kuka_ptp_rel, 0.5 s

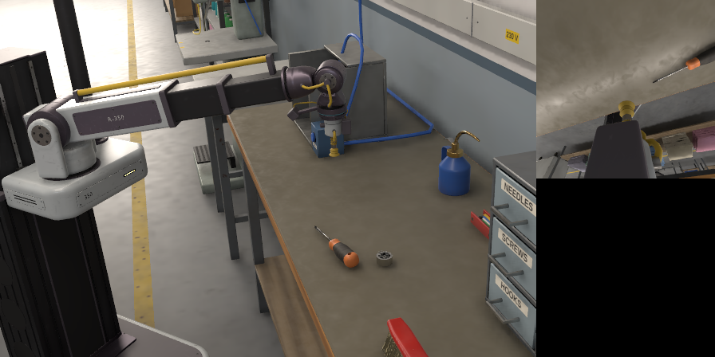R joints -20 99 124 124 0 -99 -16, 725 248 154, 0 0 -100, 58 -81 0, 40. Torso joints 597. Camera 1470 -1043 795, -54 73 -42, 83 56 -9

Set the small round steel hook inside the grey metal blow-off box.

PTP_REL {A1 7.09, A2 -2.82, A3 31.6, A4 31.6, A5 -0.04, A6 2.81, A7 -12.51}
